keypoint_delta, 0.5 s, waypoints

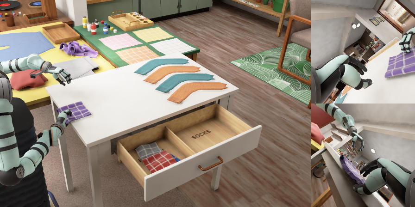R -421 999 1365, 16 64 75, 13 -77 62, 35, tips 13 16 104, 18 63 106, 3 63 105. L -459 900 1558, 55 82 -16, -79 57 24, 22, tips 13 -22 104, 18 -56 105, 4 -56 105. Base. Camera 1853, 1 55 84, 100 -2 0

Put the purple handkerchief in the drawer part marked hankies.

R499497494503487510498513489t500507500i500488500m500490500 L500500500t500500500i500500500 B500500500
